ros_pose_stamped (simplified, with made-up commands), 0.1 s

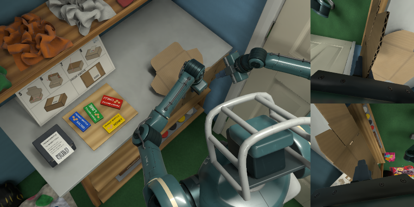R 478 -243 141, 37 38 -85, -91 -1 -41, 0. L 486 -125 105, 14 -17 -98, 95 31 8, 3. Base. Camera -104 370 1360, 41 -23 -88, -43 -90 3
right_pose: {position: {x: 0.4777, y: -0.2428, z: 0.1409}, orientation: {x: -0.711, y: 0.647, z: -0.012, w: 0.275}}
right_gripper: {position: 0.0000}
left_pose: {position: {x: 0.4856, y: -0.1252, z: 0.1053}, orientation: {x: 0.585, y: 0.803, z: -0.028, w: 0.106}}
left_gripper: {position: 0.0028}
base: {forward: 0.0000, left: 0.0000, turn_left: 0.000}

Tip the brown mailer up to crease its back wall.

right_pose: {position: {x: 0.4222, y: -0.2476, z: 0.1239}, orientation: {x: -0.695, y: 0.695, z: 0.092, w: 0.159}}
right_gripper: {position: 0.0001}
left_pose: {position: {x: 0.4730, y: -0.1283, z: 0.1138}, orientation: {x: 0.585, y: 0.791, z: 0.064, w: 0.167}}
left_gripper: {position: 0.0000}
